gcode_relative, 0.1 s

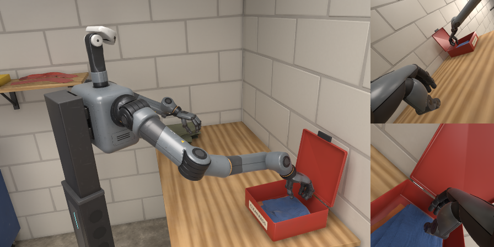R 555 -621 93, 2 -1 -100, 91 -41 2, 29, tips 17 24 123, 26 69 124, 6 70 124, -15 69 121. L 571 42 185, 16 -31 -94, -44 83 -35, 25, tips 17 -26 123, 25 -67 124, 6 -67 124, -14 -67 121. Base. Camera -415 -1124 844, 58 73 -37, 76 -64 -6

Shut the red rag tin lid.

T1 G91 G1 X-1.0 Y1.7 Z7.8 A-0.4 B-0.3 C0.1 S28.6
T2 G91 G1 X0.0 Y0.0 Z0.0 A0.0 B0.0 C0.0 S24.9
